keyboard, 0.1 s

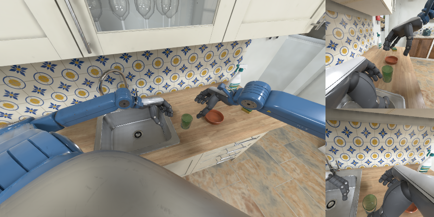R 209 464 463, -51 86 7, 17 2 99, 111, tips 21 0 176, 30 133 178, 6 133 178, -18 134 173, -38 131 154. L 17 539 435, 48 83 -28, -62 10 -78, 66, tips 22 -23 176, 30 -110 178, 6 -111 178, -18 -111 173, -39 -114 155. Camera 1591, 0 72 70, 100 0 0

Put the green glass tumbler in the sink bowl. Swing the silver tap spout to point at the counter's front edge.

R> a1 f9 w2 j1 L> a9 f3 k1 q1 l1 x1
